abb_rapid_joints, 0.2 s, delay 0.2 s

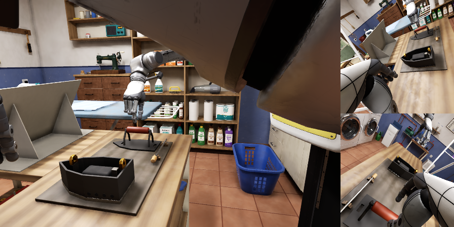R joints 74 88 -74 119 114 -47 -28, 568 -304 125, 0 0 -100, 40 92 0, 26, tips 14 21 134, 17 80 135, 7 47 80, -11 43 71. L joints 75 50 -43 73 102 -83 -37, 749 215 208, 0 0 -100, -26 97 0, 104, tips 9 10 133, 25 -112 135, 6 -113 135, -11 -113 131. Torso joints 619. Camera 576 453 327, -18 -95 -24, -98 19 -2
T_ROB_R: MoveAbsJ [74.4,88.0,-73.7,118.5,114.3,-46.7,-27.7], vmax, fine, tool0;
T_ROB_R: g_MoveTo 26.4;
T_ROB_R: Set_thumb [13.7,20.9,134.2];
T_ROB_R: Set_index [16.6,80.1,135.0];
T_ROB_R: Set_middle [7.0,47.0,80.2];
T_ROB_R: Set_ring [-10.7,43.4,70.9];
T_ROB_L: MoveAbsJ [75.0,49.6,-42.8,73.2,102.2,-83.0,-36.6], vmax, fine, tool0;
T_ROB_L: g_MoveTo 103.7;
T_ROB_L: Set_thumb [8.8,9.9,133.1];
T_ROB_L: Set_index [24.9,-112.4,134.9];
T_ROB_L: Set_middle [6.5,-112.6,135.3];
T_ROB_L: Set_ring [-11.3,-113.2,131.3];
Set_torso [618.8];

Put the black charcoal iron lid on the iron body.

T_ROB_R: MoveAbsJ [71.5,86.1,-75.1,118.1,110.9,-43.8,-27.2], vmax, fine, tool0;
T_ROB_R: g_MoveTo 12.6;
T_ROB_R: Set_thumb [14.2,29.2,132.7];
T_ROB_R: Set_index [17.1,74.0,134.5];
T_ROB_R: Set_middle [7.0,47.0,79.2];
T_ROB_R: Set_ring [-10.7,43.4,70.0];
